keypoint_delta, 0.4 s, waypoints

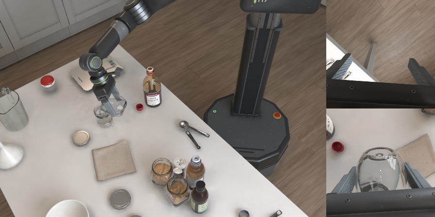R -237 1039 873, 32 91 -26, -10 -24 -97, 87. L 564 973 568, 0 100 0, 99 0 -13, 110. Camera 1168, -4 77 63, 100 5 0

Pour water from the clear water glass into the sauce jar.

R493501501511493488511496508 L501500500499500500499500500
